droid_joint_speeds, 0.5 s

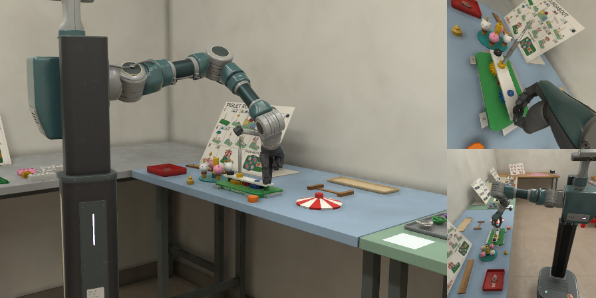R joints 129 71 86 102 109 84 34, -29 -604 56, 1 0 -100, 82 -57 1, 19, tips 15 29 124, 24 62 126, 7 64 125, -10 43 56, -22 42 51. Torso joints 656. Base. Camera -1556 308 424, 89 -44 -15, -44 -90 0

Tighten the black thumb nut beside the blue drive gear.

[0.16, -0.43, 0.27, 0.57, 1.11, -1.15, 0.87, 0.96, 0.000, 0.000, 0.000, 0.000, 0.000, 0.000, 0.000, 0.000, 0.000, 0.000, 0.000, 0.000, 0.000, 0.000, 0.000, 0.000, 0.000, 0.000, 0.000]
